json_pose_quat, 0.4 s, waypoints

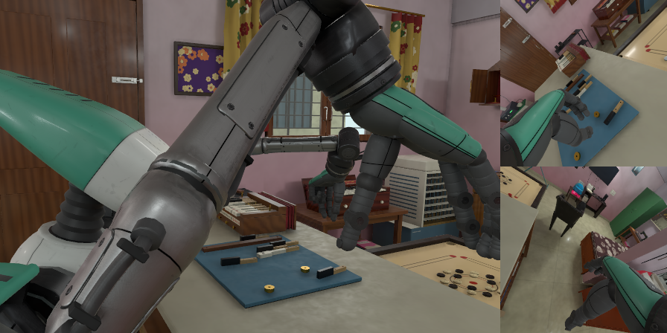R 482 -241 358, 0 0 -100, 100 0 0, 96, tips 15 -12 123, 21 106 124, 4 106 125, -13 107 122, -28 104 102. L 577 433 205, 1 1 -100, 23 -97 0, 18, tips 15 -30 125, 23 -64 125, 6 -63 125, -10 -40 66, -21 -39 60. Base. Camera 321 -579 466, 4 99 -13, 100 -4 2
{"right": {"position": [0.482, -0.241, 0.358], "rotation": [0.001, -0.707, -0.707, 0.000], "gripper": 0.096, "thumb": [0.015, -0.012, 0.123], "index": [0.021, 0.106, 0.124], "middle": [0.004, 0.106, 0.125], "ring": [-0.013, 0.107, 0.122], "little": [-0.028, 0.104, 0.102]}, "left": {"position": [0.577, 0.433, 0.205], "rotation": [0.003, -0.993, -0.118, -0.005], "gripper": 0.018, "thumb": [0.015, -0.030, 0.125], "index": [0.023, -0.064, 0.125], "middle": [0.006, -0.063, 0.125], "ring": [-0.010, -0.040, 0.066], "little": [-0.021, -0.039, 0.060]}, "base": [0.000, 0.000, 0.000]}

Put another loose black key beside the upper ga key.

{"left": {"position": [0.595, 0.491, 0.061], "rotation": [0.003, -0.955, -0.298, -0.007], "gripper": 0.019, "middle": [0.007, -0.064, 0.126], "ring": [-0.010, -0.040, 0.065]}}
